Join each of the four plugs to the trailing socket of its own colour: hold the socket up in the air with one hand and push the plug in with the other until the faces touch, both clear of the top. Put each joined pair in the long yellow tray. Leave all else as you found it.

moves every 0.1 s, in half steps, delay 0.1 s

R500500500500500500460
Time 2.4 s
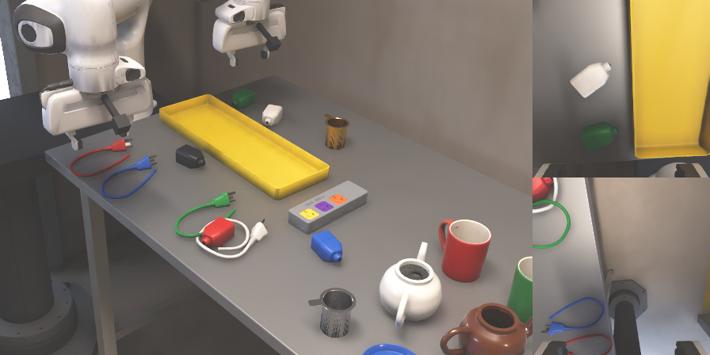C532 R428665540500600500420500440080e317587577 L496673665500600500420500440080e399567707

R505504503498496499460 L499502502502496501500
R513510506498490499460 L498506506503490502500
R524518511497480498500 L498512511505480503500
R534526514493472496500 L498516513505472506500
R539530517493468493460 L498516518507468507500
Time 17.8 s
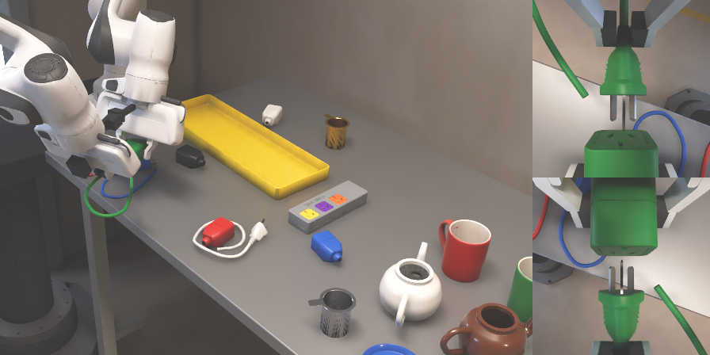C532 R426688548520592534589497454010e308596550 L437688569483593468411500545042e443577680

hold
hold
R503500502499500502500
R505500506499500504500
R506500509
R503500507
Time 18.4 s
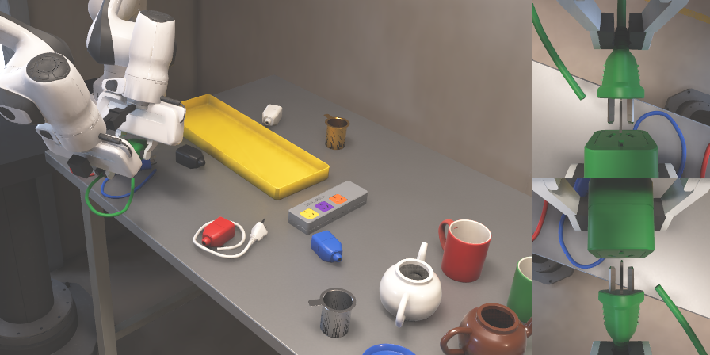C532 R427688549518592534589499454010e309596550 L437688569483593468411500545042e443577680

R503500507
R505500511
R507500514 L501500498
R509498516 L499500497
R508500520500498500500 L497498493
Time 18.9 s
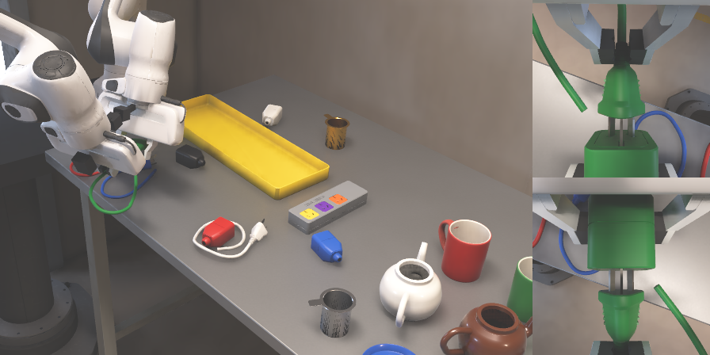C532 R429688551518592533589499454010e310596551 L438688569483593468411500545042e443577680

R510500524 L494498491
R511502527503498499500 L492498487
R511500530 L491498484
R511498534503496499500 L488498485
R511498537 L487498484
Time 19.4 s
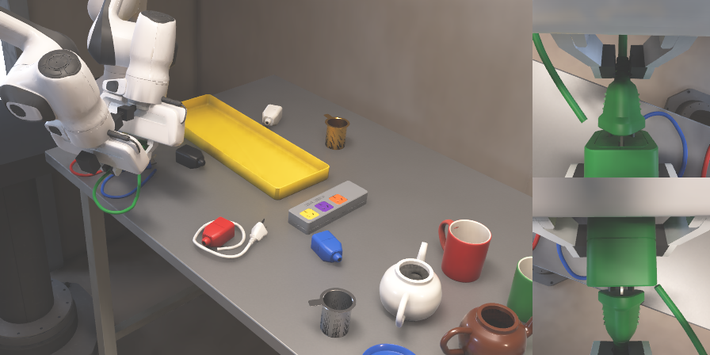C532 R430688553518593533589499454010e311597552 L438688569483593469411499545042e443577679

R511498534
hold
hold
hold
R504498522 L493498496
R503498517503500499500 L496498499
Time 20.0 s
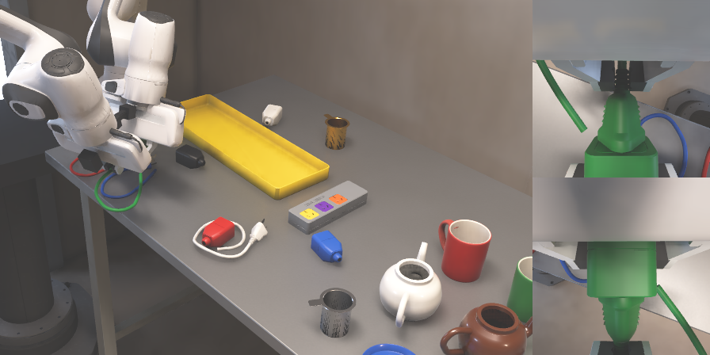C532 R430688554518593533589499455010e311597552 L437688568484593468411500545042e443577679

R502498508501500498500 L498500503
R497498501 L499500504
R497498498500500500500 L499500504
L503500502
hold
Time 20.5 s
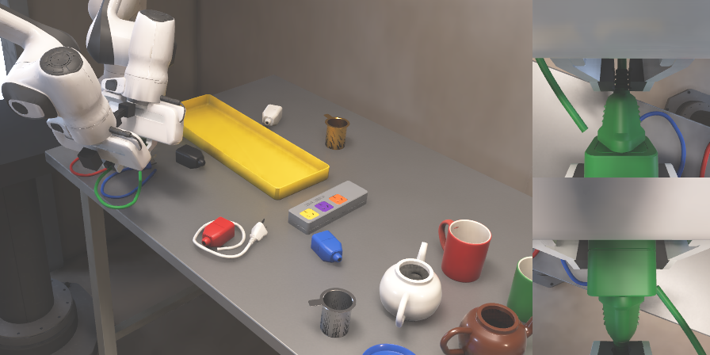C532 R430688555518592533589499455010e311597552 L437688569483593467411500545042e443577680

hold
R500500500
hold
hold
hold
R500500500
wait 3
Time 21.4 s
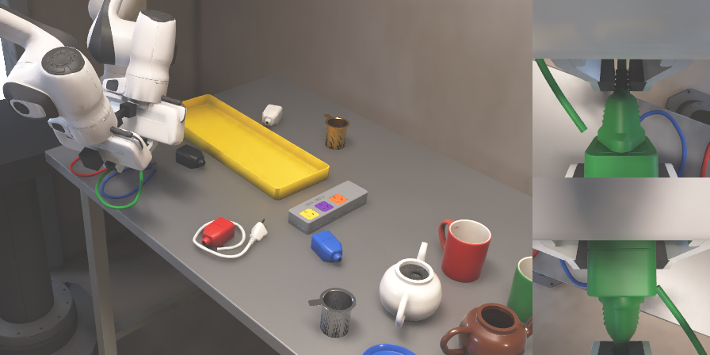C532 R431688555518593533589499454010e311597552 L438688570483593468411500546042e443577680

R500500500500500500518 L500500500
hold
hold
hold
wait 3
R496490495
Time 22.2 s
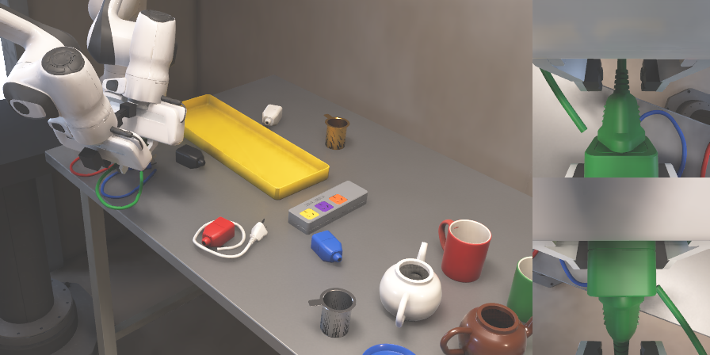C532 R431688555518593533589499454028e311597552 L438688570484593468411500545042e443577680

R493472486
R486462495500504500500 L507500507500496500500
R480464523500512500500 L519500518500490500500
R477484555500518500500 L536500532500482500500
R478512575499522502500 L550500544501474498500
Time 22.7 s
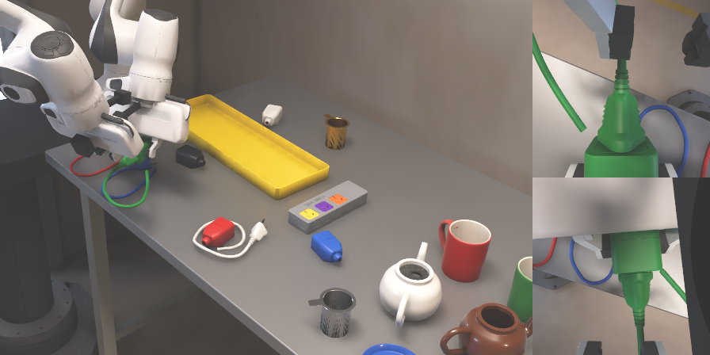C532 R426680559521592532585499447028e306589557 L442688573486593467408500538042e441575682

R478532586499524502500 L561502553503468499500
R479534592499524502500 L564500558502466501500
R477532591500524500500 L566500559502466501500
R477532591500524500500 L567502558501466498500
R478532589499526502500 L565502557501466498500
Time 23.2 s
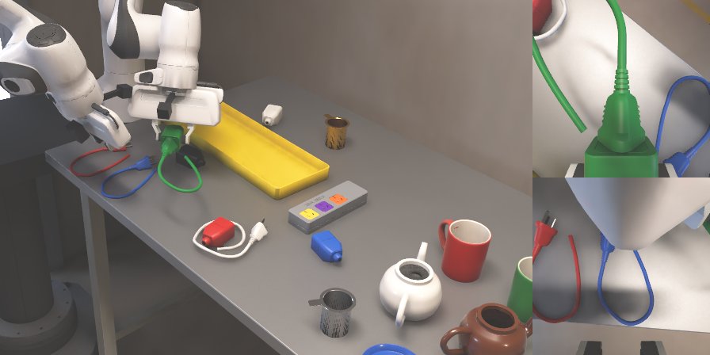C532 R420689584527593526570499428028e307584568 L460689589497594465400499507042e434571690

R480534590499524502500 L566502559503466499500
R479534592499524502500 L566500559503464499500
R480532590499524502500 L564500558503464499500
R481530589500522500500 L566502559502466501500
R479530580500522500500 L569502559502466501500
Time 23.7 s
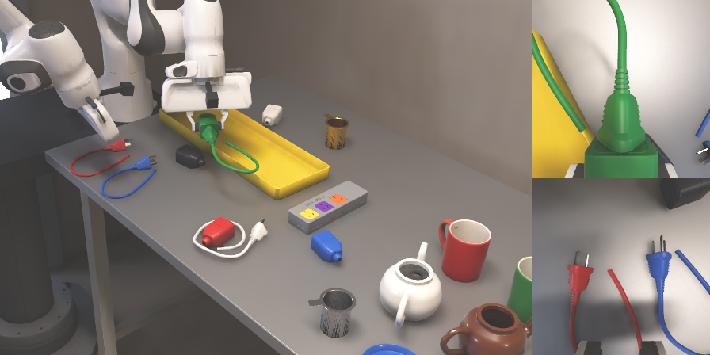C532 R415698608531593519550500414028e312582582 L478689605508594468404499473042e429569693

R484522559500516500500 L557506551502470501500
R492510536498508499500 L540512537501478498500
R496506517499506502500 L532516527501484498500e494502477
R496506517 L529514525501486498500
R498504511500502500500 L522522517501488498500
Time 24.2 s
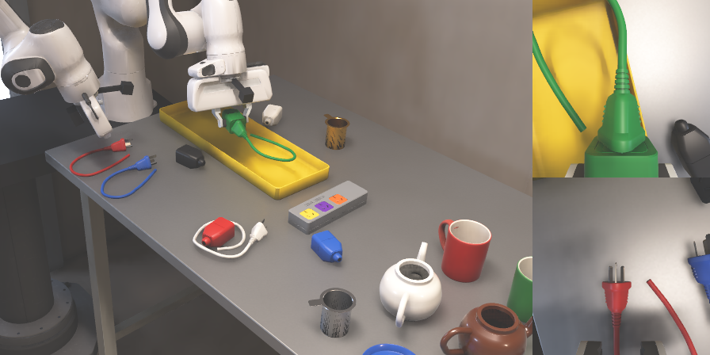C532 R412702619532593515542500409028e314582590 L490692616515595471411499454042e429569692

L510536510500494500500
L505544503500498500500
R500502500 L505546503500498500500
L502550504
L501552503
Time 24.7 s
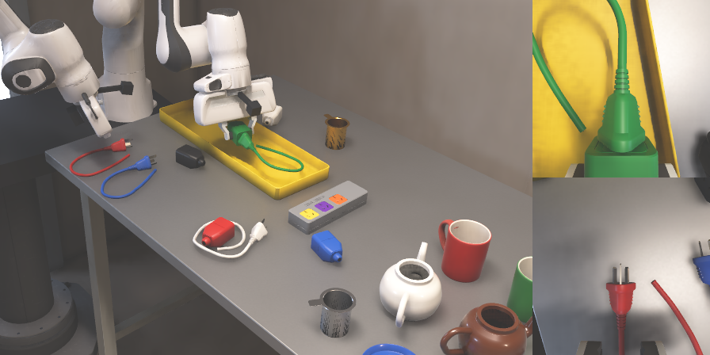C532 R412702619533593515541500409028e314583591 L492704617515595472413500450042e441574688

L500542500
L500532500498500499510
L499518502498498499509
L500510500
L500502500
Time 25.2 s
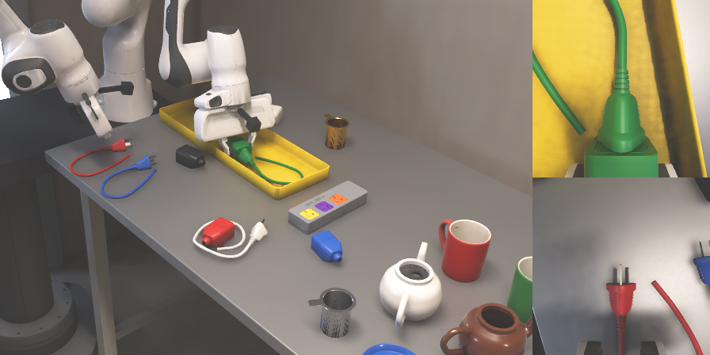C532 R412702619533593515541500409028e314583591 L492712617516594471413499450042e446578682

hold
hold
hold
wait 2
R500516500 L500480500
R502534501 L499456497
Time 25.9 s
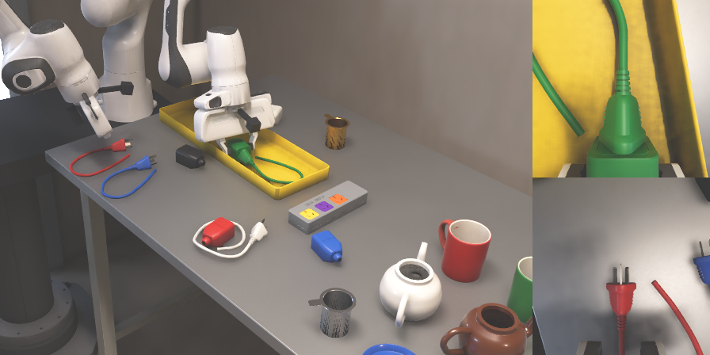C532 R412702619533593515541500409028e315583591 L492712617516595471414499450051e445577683

R502542501 L499434487500492500500
R502540501 L497432472502482501500
R499532497 L497454459500474500500
R500526500500500500472 L497482452500468500500
R501518498 L498500450500464500500
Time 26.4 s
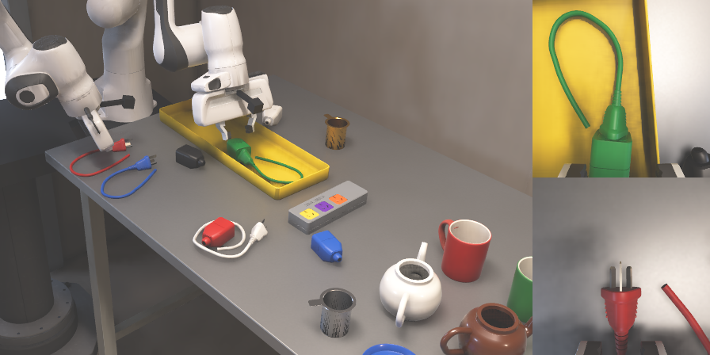C532 R413712619532593515541500409028e321589591 L491698610520594474423499437051e435572685

R499512502 L496502446500464500500
L496504446500464500500
L497502444498464499500
L495502443498464499500
L494502445500464500500
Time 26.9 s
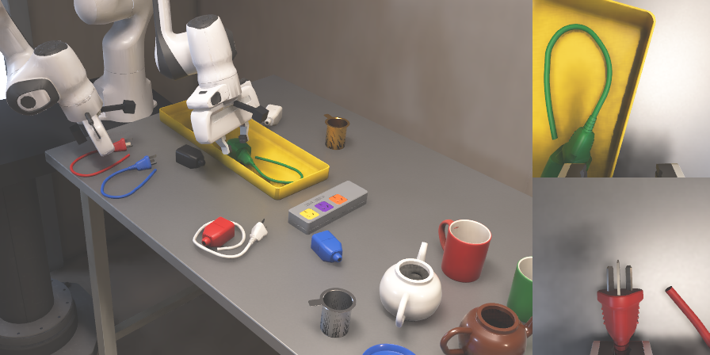C532 R413714619533593515541500409010e322589592 L490698595529594483450500414051e435576675

L496502446500464500500
L496502446498464499500
L496502446499464497500
L494502445501464498500e505520467
R500488500 L494502445500464500500
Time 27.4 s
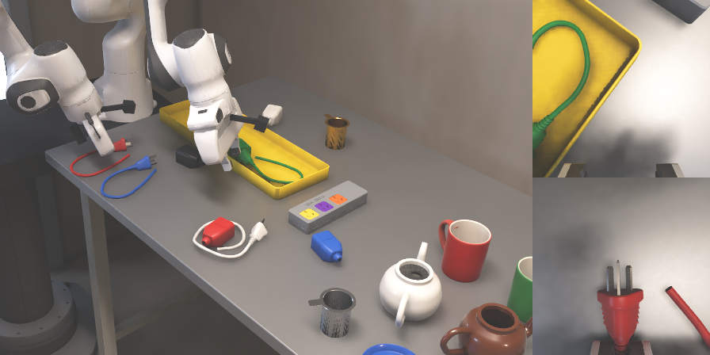C532 R413714619533593515541500409010e322589592 L489699580534594494484500401051e435581665

R498468499500498500500 L494502448498464499500
R498442489500496500500 L491502446499466497500
R496426473500494500500 L494502445501464498500
R494430445500488500500 L496502446500464500500
R488448422500482500500 L494502445498464499500
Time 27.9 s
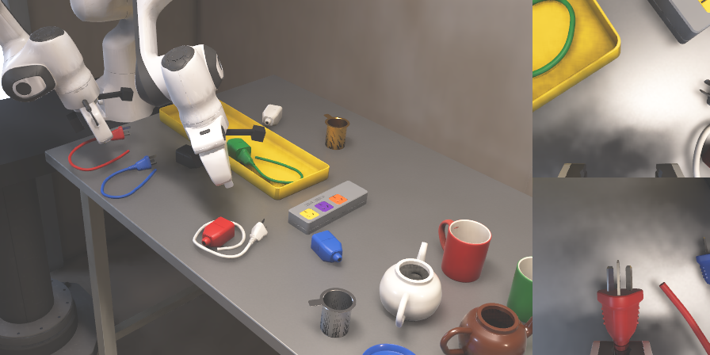C532 R412701615533593516545500411010e312581586 L487700566534594507520500402051e435588654

R488464407502480501500 L494502445499464497500
R487472402502478501500 L494504445501464498500
R487476402502478501500 L494502445500466500500
R487476402500478500500 L494504445498466499500
R486478406500480500500 L496504446499464497500e479558449
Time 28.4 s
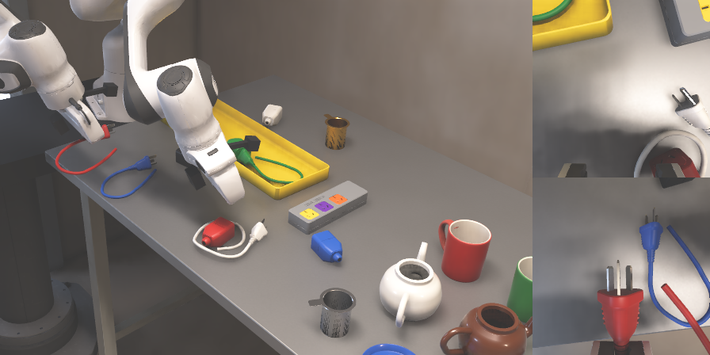C532 R408692590528593522562500421010e300578571 L486700550530594519552500415051e435601642

R488478412502482501500 L497504447501462498500e452570439
R490484430502486501500e480498484 L494504448500464500500e443582437
R493488454500490500500e487498494 L496502449499468497500e451594445
R497492479 L497500459499476497500e468588459
L490500469501486498500e481570475
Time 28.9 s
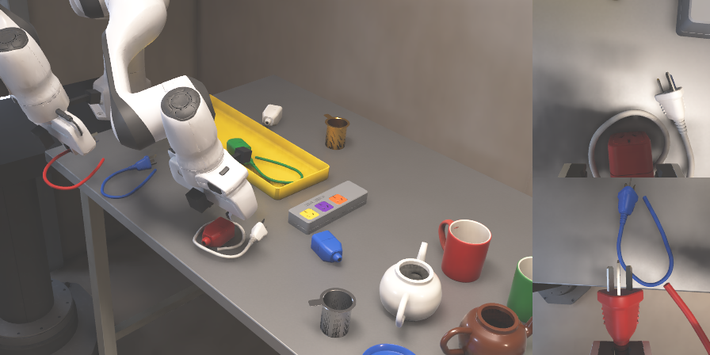C532 R405688572525593526572500431010e295578566 L485701537522593528578500438051e424624627

L494498484501494498500e492540487
Le496514495
R500500500
L502502501
hold
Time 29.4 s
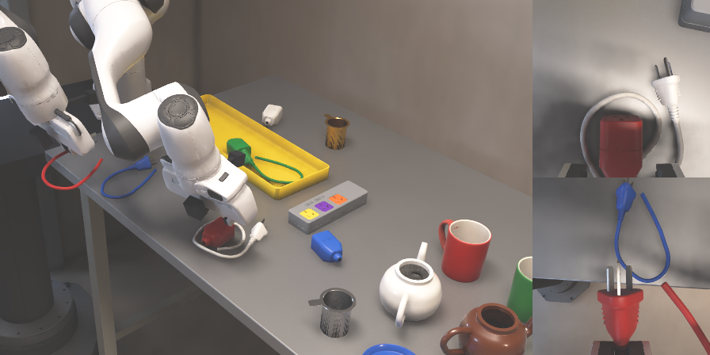C532 R405688571525593526572500431010e295578566 L484701534521593529581500442051e423629625

R500500500 L501514498
L503532499
L503544502500502500500
L503542502
L500534500
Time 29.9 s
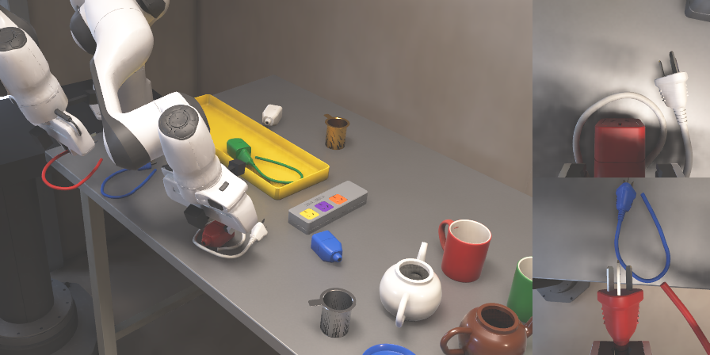C532 R405688571525593526572500431010e295578566 L484708534521593529581500441051e423633625

L500530500
L502518501
hold
hold
L498500499500500500460
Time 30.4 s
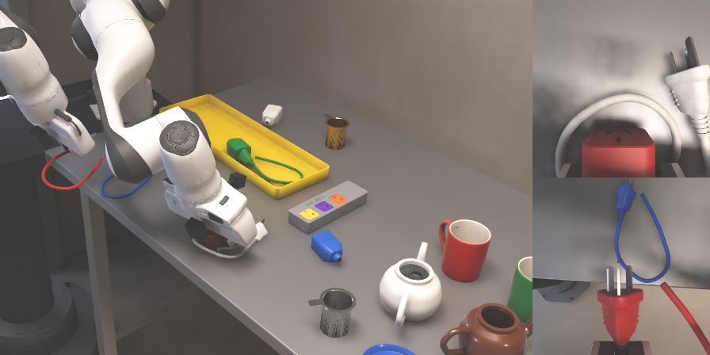C532 R405688571525593526572500431010e295578566 L484713534522593529581500441051e424635624

L498502499500500500460
L500500500500500500460
L500498500500500500460
L500498500500500500490
L500484500500500500490
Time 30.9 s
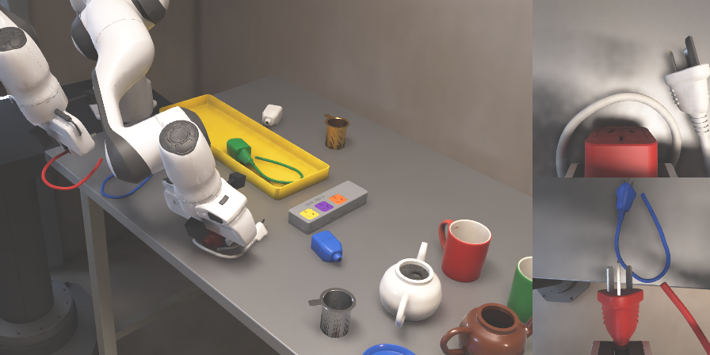C532 R405688571525593526572500431010e295578566 L484713534522593529581500441042e424635624

L500462500500502500490
L501438503500508500500
L499424509500516500500
L499440516500524500500
L498470521500532500500
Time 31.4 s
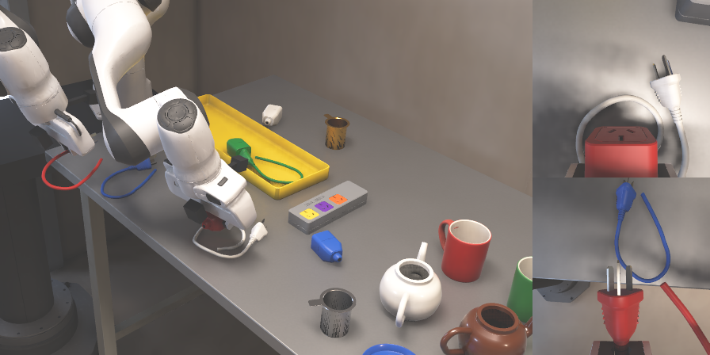C532 R405688571525593526572500431010e295578566 L484699535524593527575500434042e419621627

L499494523500536500500
L498496521500536500500
L498494521500536500500
L498496521501536498500
L500494522498536499500e481462521
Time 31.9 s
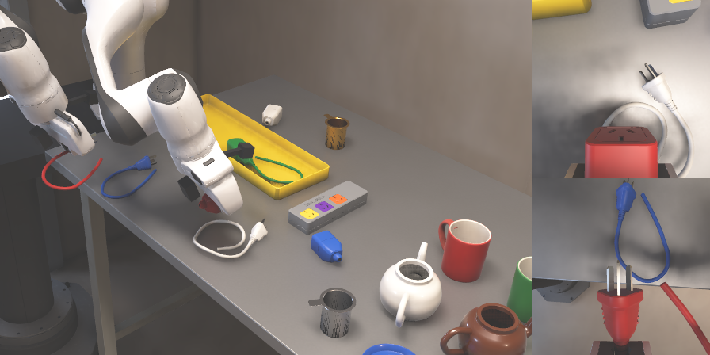C532 R405688571525593526572500431010e295578566 L484697541531593517548500412042e413608632

L495496521500536500500
L499496523500534500500
L500494522500534500500
L500494522500534500500
L498496521500534500500
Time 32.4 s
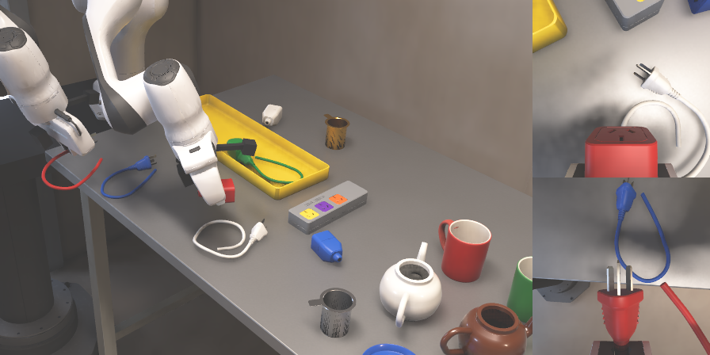C532 R405688571525593526572500431010e295578566 L484696547536593505514500401042e411598639

L498496521500534500500
L498496521500536500500
L497496522500536500500
L499496523502536501500
L498496521502534501500
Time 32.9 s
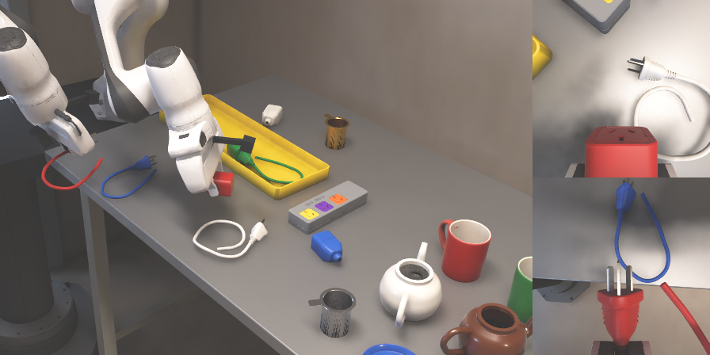C532 R405688571525593526572500431010e295578566 L483695553535593492479500402042e414590646

L500496522500534500500
L497496522499536502500
L497496522499536502500
L498496521500536500500
L498496521500536500500
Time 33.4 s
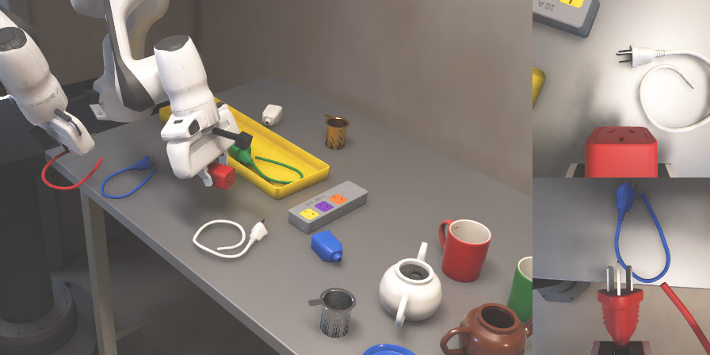C532 R405688571525593526572500431010e295578566 L482694559530593481447500416042e419584653

L500496522500534500500
L497496522499534502500
L495496521501536503500
L499494523502536501500
L498494521500536500500
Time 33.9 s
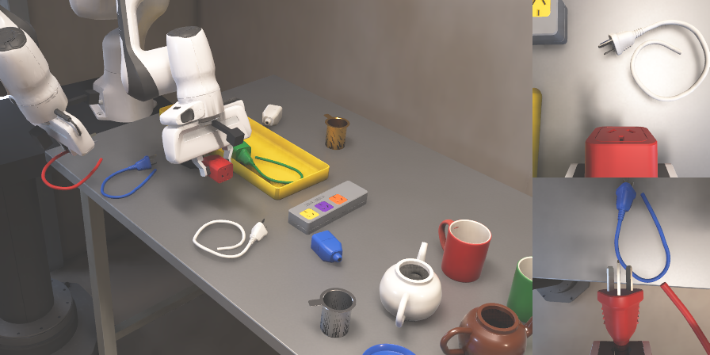C532 R405688571525593526572500431010e295578566 L481692565522593472421500439042e426580661

L497496522500536500500
L497498522500534500500
L497496522499534502500
L497494522501536503500
L499496523502536501500
